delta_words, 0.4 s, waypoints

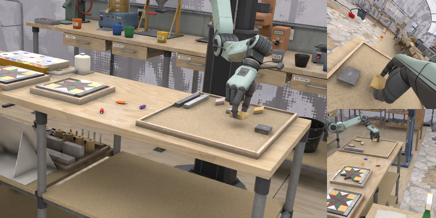R 314 468 1495, -2 100 -4, -63 -4 -77, 27, tips 19 24 149, 20 88 150, 8 53 77, -13 50 69. Base. Camera 535, 2 31 95, 100 -8 0

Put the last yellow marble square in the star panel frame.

R left 90 up 25 away 51 cw 10 close 15t502521496i503480496m500501499r500502498 B500500500
